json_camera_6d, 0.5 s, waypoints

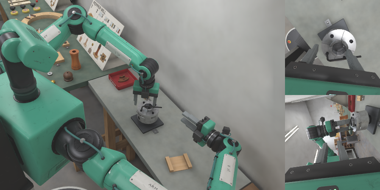R 171 90 1063, -67 -53 53, -6 74 67, 25. L 11 40 1237, -6 71 70, 99 14 -6, 75. Base. Camera 1855, 5 -75 -66
{"right": {"position": [0.171, 0.090, 1.063], "rotation": [0.744, -0.417, 0.523, -0.056, 0.740, 0.670], "gripper": 0.025}, "left": {"position": [0.011, 0.040, 1.237], "rotation": [0.141, -0.692, 0.708, 0.988, 0.140, -0.061], "gripper": 0.075}, "base": [0.000, 0.000, 0.000]}

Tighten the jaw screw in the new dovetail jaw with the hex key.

{"right": {"position": [0.171, 0.090, 1.063], "rotation": [0.744, -0.417, 0.522, -0.055, 0.740, 0.670], "gripper": 0.025}, "left": {"position": [-0.001, 0.092, 1.177], "rotation": [0.145, -0.747, 0.649, 0.989, 0.135, -0.066], "gripper": 0.075}, "base": [0.000, 0.000, 0.000]}
